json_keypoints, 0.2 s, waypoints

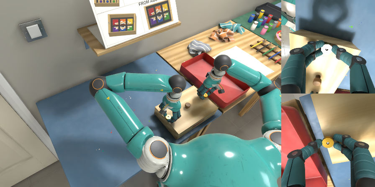R 459 -103 81, 3 1 -100, -32 95 0, 24, tips 0 -21 145, 12 20 146, -12 20 147. L 333 124 85, -1 0 -100, 75 66 0, 17, tips 0 16 145, 12 -17 147, -12 -19 146. Base. Camera -139 320 862, 62 -8 -78, -8 -100 3
{"right": {"points": [455.2, -103.8, 200.9, 465.6, -123.3, 80.9, 451.5, -81.8, 81.0], "thumb": [0.0, -21.0, 145.3], "index": [11.5, 19.8, 146.4], "middle": [-11.5, 19.9, 146.7]}, "left": {"points": [333.7, 123.3, 205.3, 346.3, 135.8, 85.2, 319.0, 111.5, 85.4], "thumb": [0.0, 16.0, 145.3], "index": [11.5, -16.5, 146.8], "middle": [-11.5, -18.9, 146.4]}, "base": [0.0, 0.0, 0.000]}

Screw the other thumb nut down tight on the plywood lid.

{"right": {"points": [455.1, -103.6, 200.8, 465.1, -121.8, 80.9, 451.9, -83.0, 80.9], "thumb": [0.0, -22.0, 145.3], "index": [11.5, 15.8, 146.4], "middle": [-11.5, 14.9, 146.7]}, "left": {"points": [333.5, 123.2, 204.9, 340.8, 130.9, 84.8, 324.3, 116.3, 84.9], "thumb": [0.0, 6.5, 141.4], "index": [11.5, -10.3, 144.9], "middle": [-11.5, -12.2, 144.6]}, "base": [0.0, 0.3, 0.000]}
